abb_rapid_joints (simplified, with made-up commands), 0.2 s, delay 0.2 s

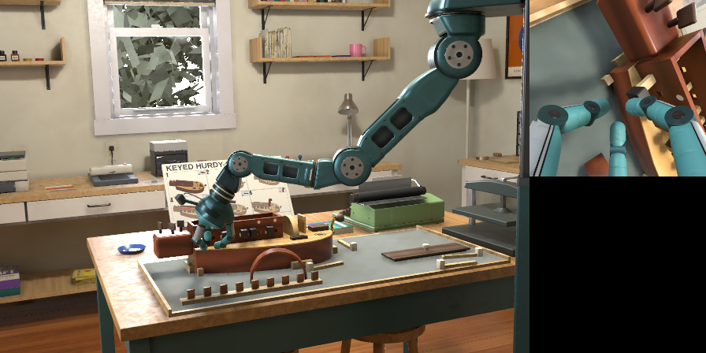R joints -19 37 62 5 -64 113, 670 107 111, 40 -40 -83, -33 -90 27, 22, tips 0 -19 152, 17 10 152, -17 10 152. Torso joints 683. Base. Camera -113 1446 503, 42 -90 -14, -91 -42 -3
MoveAbsJ [-18.9,37.4,61.7,4.9,-64.0,112.9], v10, fine, tool0;
g_MoveTo 22.1;
Set_thumb [0.0,-19.4,152.1];
Set_index [16.7,9.6,152.0];
Set_middle [-16.8,9.7,151.8];
Set_torso [683.4];
Set_base [0.0,0.0,0.0];

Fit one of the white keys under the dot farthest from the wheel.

MoveAbsJ [-17.9,38.3,60.3,5.6,-63.6,111.8], v30, fine, tool0;
g_MoveTo 23.3;
Set_thumb [0.0,-19.6,152.1];
Set_index [17.1,9.6,152.1];
Set_middle [-16.9,10.2,151.7];
Set_base [0.1,0.2,0.0];
